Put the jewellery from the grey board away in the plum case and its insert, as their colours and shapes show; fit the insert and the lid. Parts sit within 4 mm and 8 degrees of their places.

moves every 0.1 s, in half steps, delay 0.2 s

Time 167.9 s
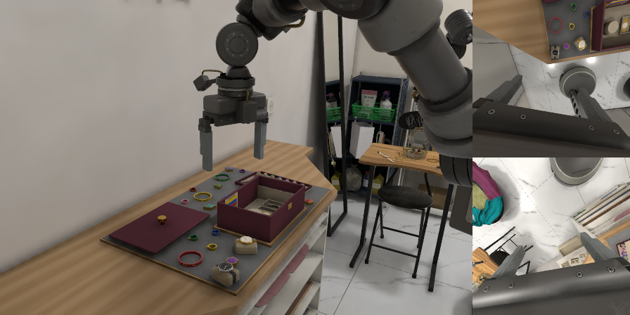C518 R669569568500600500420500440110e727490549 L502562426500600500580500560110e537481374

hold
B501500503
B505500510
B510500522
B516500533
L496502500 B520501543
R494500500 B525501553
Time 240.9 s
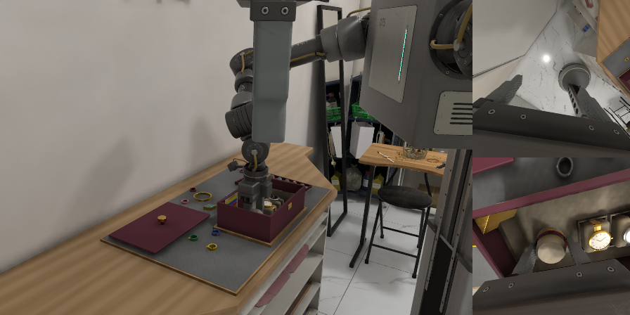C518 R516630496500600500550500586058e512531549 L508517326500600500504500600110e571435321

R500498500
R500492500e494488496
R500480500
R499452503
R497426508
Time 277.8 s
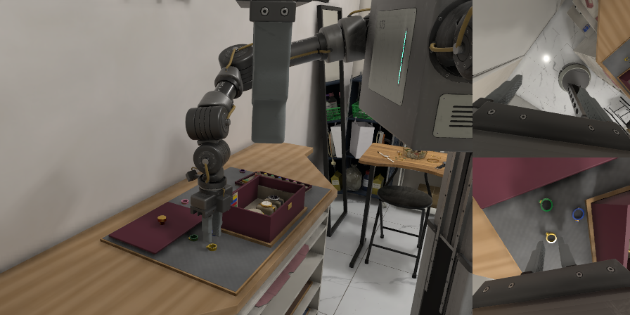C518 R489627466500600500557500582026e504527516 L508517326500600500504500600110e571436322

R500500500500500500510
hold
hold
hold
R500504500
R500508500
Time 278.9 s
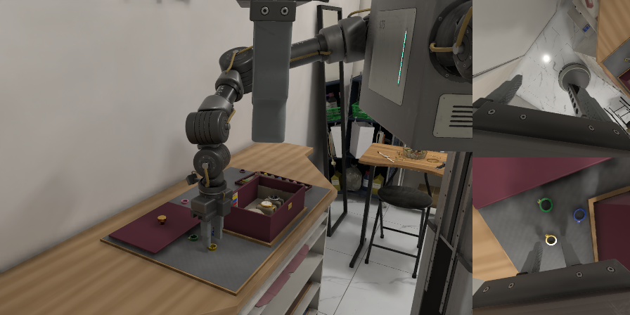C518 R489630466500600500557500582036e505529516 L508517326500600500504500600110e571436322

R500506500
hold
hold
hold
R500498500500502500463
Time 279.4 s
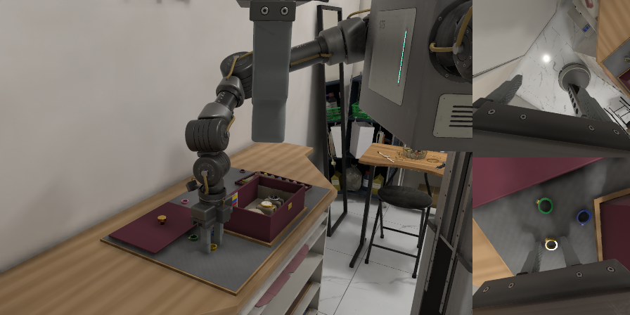C518 R489634466500600500557500582036e506532515 L508517326500600500504500600110e571436322

hold
R500500500500500500500
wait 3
R501496502
R501488502
R501466504
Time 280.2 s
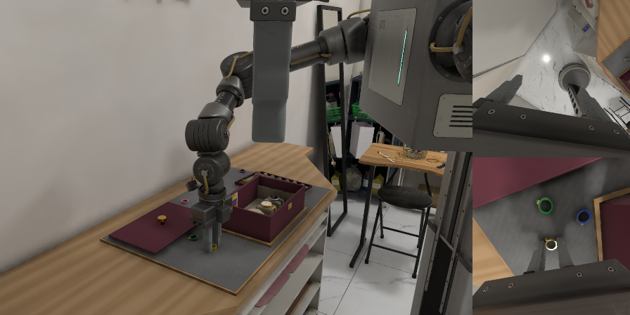C518 R489634466500600500557500582021e506531515 L508517326500600500504500600110e571436322

R503438507
R509414529e486434548
R521400560
R534392594
R544392620
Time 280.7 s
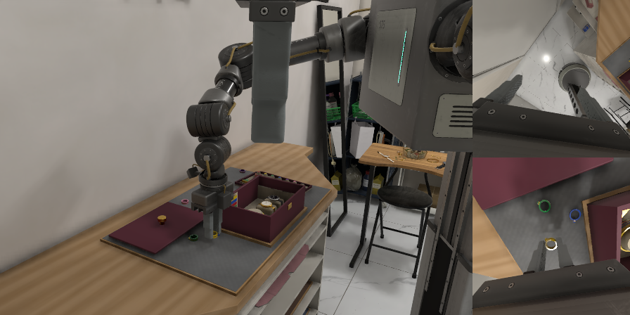C518 R489623468499600500557501582021e504524520 L508517326500600500504500600110e571436322

R547402634501502497500e526408634
R549420640e542410632 Le500500500
R551446639501502497500e556438629
R551470639e570470632
R554494640e582494629
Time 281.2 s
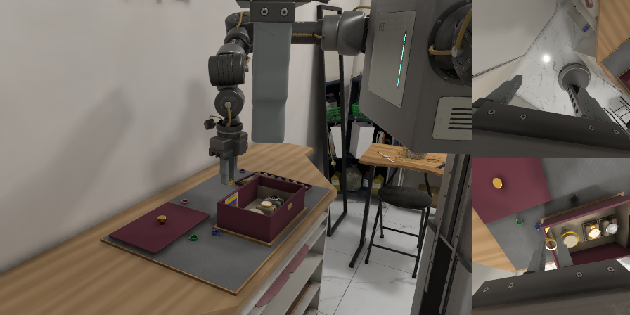C518 R500597500499600500558500581021e511500557 L508516326500600500504500600110e571436322

R549498640499502498500e595496626
R549502638e603498617 Le499496498
R550510637e615506610
R550526635e618520596
R550558635502502499500e625540585
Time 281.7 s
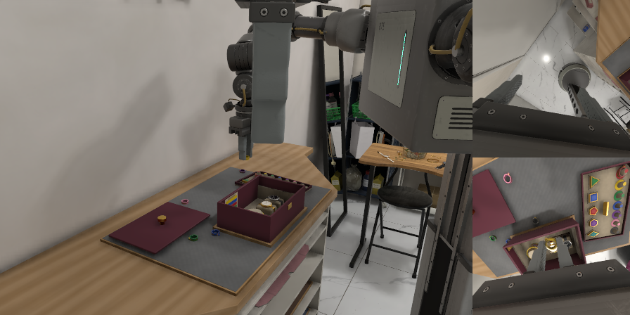C518 R511595532500600499559500581021e530499583 L508517326500600500504500600110e571437322

R548580636e615544565
R548600636e605546550
R546602630501502502500e592534538
R543598617
R531576587
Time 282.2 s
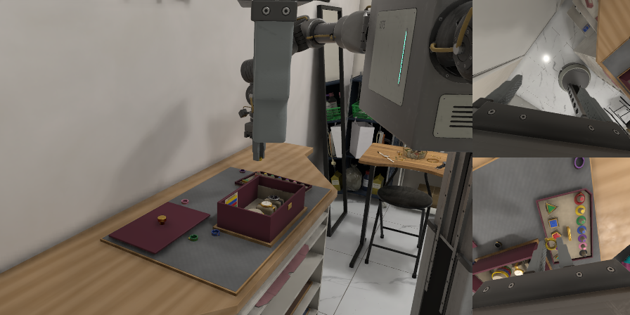C518 R523610566501600500560500580021e558507603 L508517326500600500504500600110e571436322

R518548553
R506522521
R500508506
hold
hold
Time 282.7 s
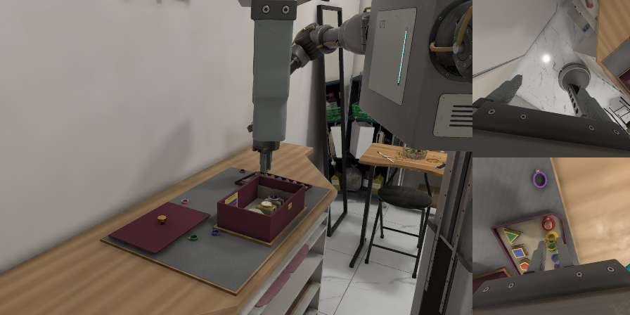C518 R531626585500600500560500580021e568513606 L508517326500600500504500600110e571436322

hold
hold
hold
hold
hold
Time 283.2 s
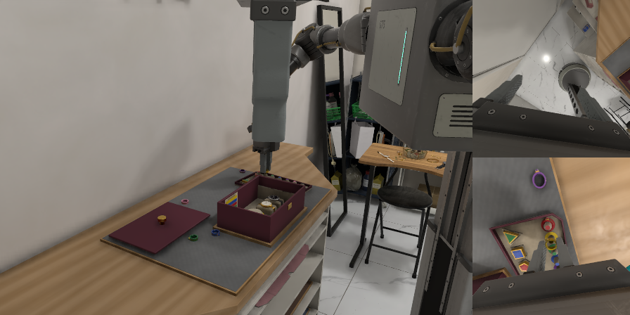C518 R530627585500600500560500580021e568513606 L508517326500600500504500600110e571436322

R500514500
R500526500e494518496
R502526499e494518496
R500516500e497512497
R500512500
R500510500
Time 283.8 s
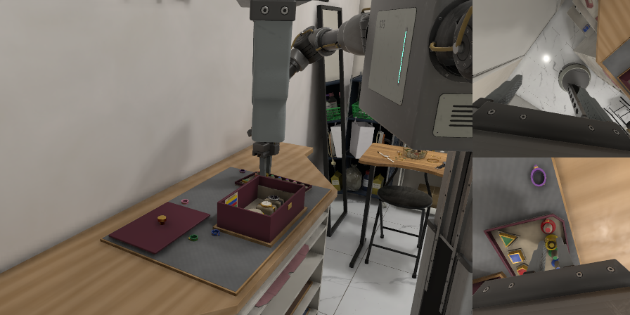C518 R530631585500600500560500580021e567516605 L508517326500600500504500600110e571436322

R500508500
R500504500
R500502500
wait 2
R502502499500500500510
R502502499500500500507
hold
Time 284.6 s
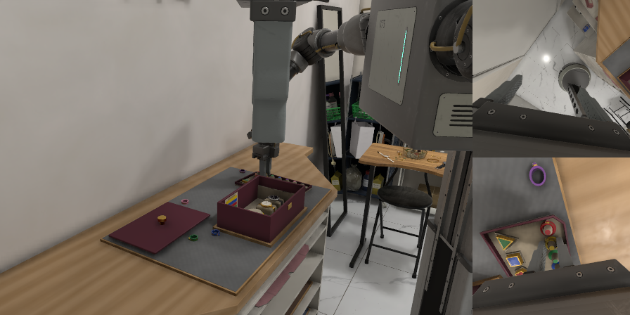C518 R530633585500600500560500580021e566517605 L508517326500600500504500600110e571436322

hold
R498494501
R500482500
R500470500
R499460498
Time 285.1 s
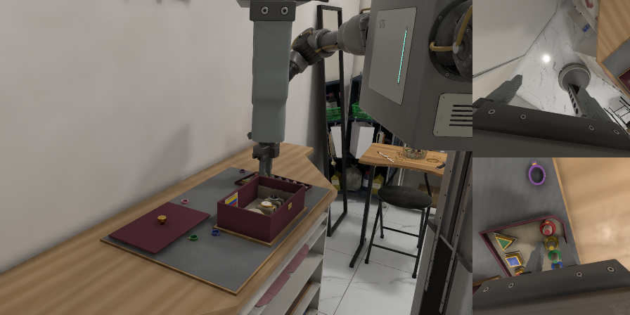C518 R530633585500600500560500580028e566517605 L508517326500600500504500600110e571436322

R493462488500498500500
R483478468
R468494439500494500500
R452500407500492500500
R440500384500490500500
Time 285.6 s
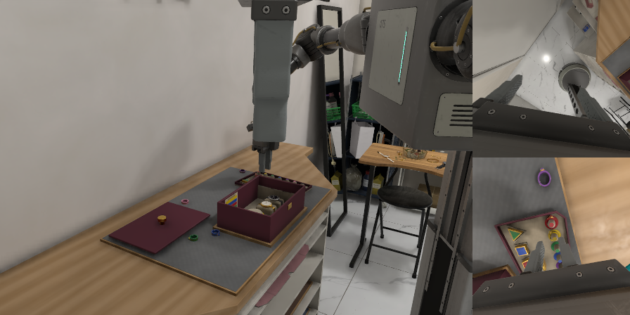C518 R528625581500600500560500580028e565514605 L508517326500600500504500600110e571436322

R434500373500490500500e385516439
R434500371500488500500
R433498369500488500500
R435500371500488500500
R435500369500490500500
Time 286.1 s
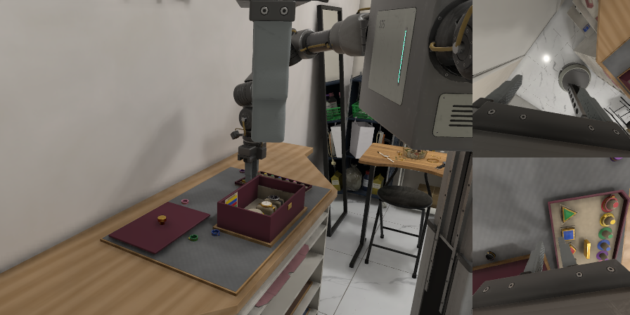C518 R515625555500600500553500585028e544518594 L508517326500600500504500600110e571436322

R435500369500490500500
R434498371500488500500e413510385
R434500371500488500500e422508380
R433498369500488500500e431504375
R435500371500490500500
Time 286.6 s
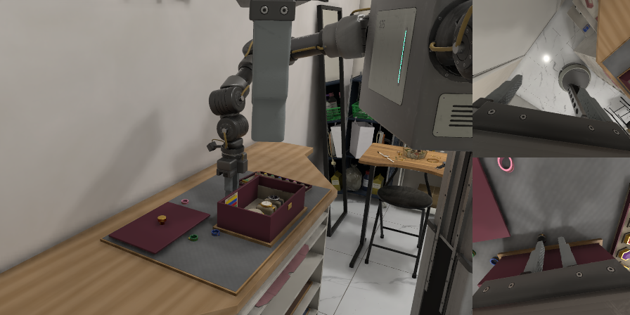C518 R497625519500600500543500590028e516523562 L508517326500600500504500600110e571436322

R433498369500488500500
R438500378500490500500
R445498390500490500500
R458504418499492503500
R474510450
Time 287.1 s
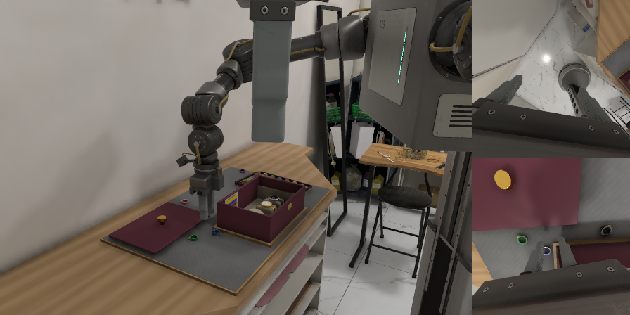C518 R481625487501600500535499594028e505525529 L508517326500600500504500600110e571436322

R488514479
R498508494500500500500
hold
R501500502
hold
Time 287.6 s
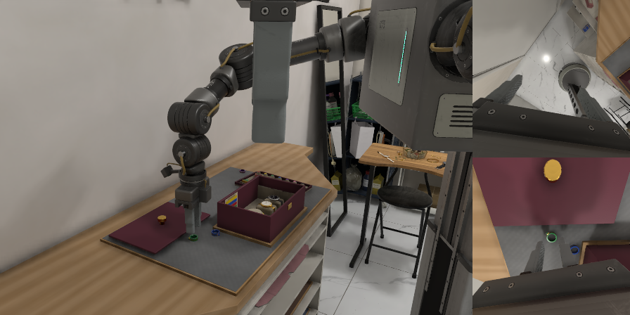C518 R476627477500600500532500595028e505527521 L508517326500600500504500600110e571436322

hold
hold
hold
R500500500500500500508
R500500500
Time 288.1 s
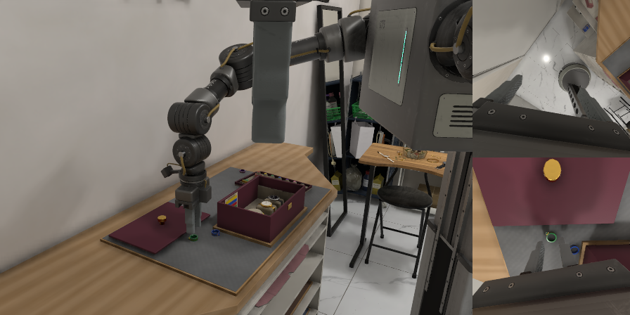C518 R476627477500600500532500595028e505527521 L508517326500600500504500600110e571436322

hold
hold
R500502500500498500500
R498508501
R498518501500496500500
R500530500
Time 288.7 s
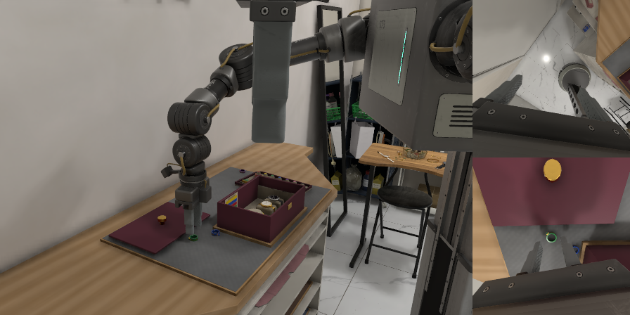C518 R476627477500600500532500595036e505527521 L508517326500600500504500600110e571436322

R500532500
R501526502
R501514502
R500506500
hold
